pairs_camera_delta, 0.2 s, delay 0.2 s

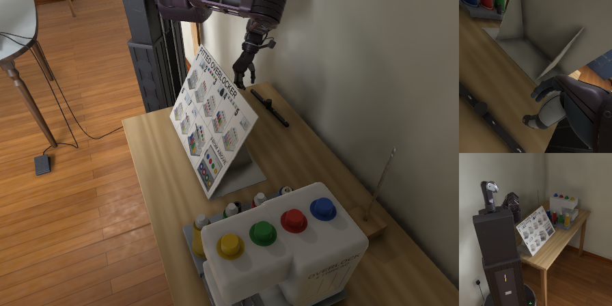R 68 -259 1204, 22 74 63, -76 53 -36, 35, tips 13 15 104, 20 63 105, 5 63 105, -8 34 56, -18 33 50. Base. Camera 769, -2 -70 -72

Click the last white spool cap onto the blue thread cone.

position x=-49 y=-11 z=+48 rotation rx=+4.5 ry=-10.3 rz=+5.2 grip=-1 thumb thumb_x=+0 thumb_y=+0 thumb_z=+0 index index_x=+0 index_y=+0 index_z=+0 middle middle_x=+0 middle_y=+0 middle_z=+0 little little_x=+0 little_y=+0 little_z=+0 | base forward=+0 left=+0 turn_left=+0.0
